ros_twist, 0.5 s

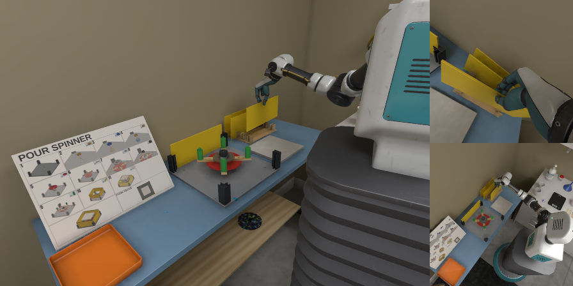R 502 -589 195, -3 1 -100, 97 -23 -4, 0, tips 15 38 124, 24 53 125, 6 54 125, -10 42 56, -22 41 51. Base. Camera 54 576 573, 49 -76 -44, -85 -52 -5

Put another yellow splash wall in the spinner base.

twist: {linear: {x: -0.018, y: 0.110, z: 0.048}, angular: {x: -0.02, y: -0.01, z: 0.67}}
gripper: {position: 0.000}
thumb: {thumb_x: 0.003, thumb_y: 0.002, thumb_z: 0.000}
index: {index_x: 0.000, index_y: 0.000, index_z: 0.000}
middle: {middle_x: 0.000, middle_y: 0.000, middle_z: 0.000}
ring: {ring_x: 0.000, ring_y: 0.000, ring_z: 0.000}
little: {little_x: -0.001, little_y: 0.002, little_z: 0.000}
cmd_vel: {linear: {x: 0.000, y: 0.000}, angular: {z: 0.000}}
